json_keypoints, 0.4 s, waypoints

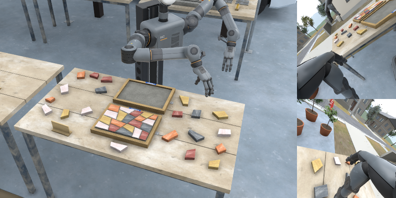R 610 -137 203, 0 0 -100, 100 0 0, 96, tips 17 -13 122, 29 106 124, 6 107 125, -18 107 121. L 396 302 86, -1 0 -100, -64 76 0, 96, tips 17 13 122, 29 -106 123, 6 -107 125, -18 -107 121. Base. Camera 1505 -1168 1190, -63 45 -63, 58 81 0
{"right": {"points": [609.4, -136.9, 323.2, 551.6, -137.0, 203.1, 667.6, -137.1, 203.3], "thumb": [16.8, -12.7, 121.9], "index": [29.1, 105.9, 123.5], "middle": [5.6, 107.0, 124.6], "ring": [-18.0, 106.8, 121.1]}, "left": {"points": [397.1, 302.4, 206.2, 359.0, 346.8, 86.4, 433.8, 258.1, 86.0], "thumb": [16.9, 12.7, 122.0], "index": [29.1, -106.0, 123.5], "middle": [5.6, -106.9, 124.6], "ring": [-18.0, -107.0, 121.0]}, "base": [0.0, 0.0, 0.000]}

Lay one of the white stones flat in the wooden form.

{"right": {"points": [611.4, -138.9, 322.6, 553.4, -138.8, 202.6, 669.4, -138.9, 202.6]}, "left": {"points": [399.3, 301.9, 205.6, 360.9, 346.4, 86.0, 435.7, 257.7, 85.2]}, "base": [76.1, -3.1, -0.082]}
